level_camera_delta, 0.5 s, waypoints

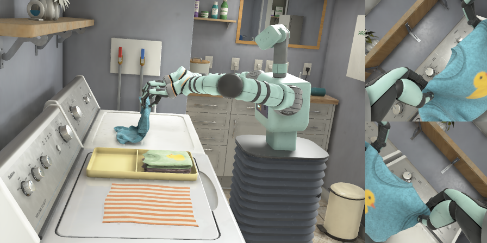R -143 384 1829, -44 89 -9, -88 -45 -17, 0, tips 13 33 104, 17 46 105, 3 45 104. L -126 385 1640, -45 89 1, 89 45 -2, 0, tips 14 -36 102, 18 -49 105, 4 -48 104. Base. Camera 529, 2 26 97, 100 -8 0

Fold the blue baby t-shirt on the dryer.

R468500492500500500500t501513495i499489496m500497498 L469499492500499501500t500492497i500508496m500502499 B467494499
